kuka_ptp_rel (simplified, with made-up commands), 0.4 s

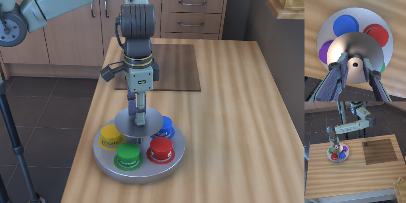R joints -9 109 85 104 -109 -90 -98, 568 -342 121, 0 0 -100, 6 -100 0, 29. Torso joints 618. Camera 478 -1016 659, 15 79 -59, 98 -17 1

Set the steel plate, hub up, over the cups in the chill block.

PTP_REL {A1 0.10, A2 -1.58, A3 1.52, A4 0.97, A5 1.91, A6 1.30, A7 -0.56}
GRIP(20.4)
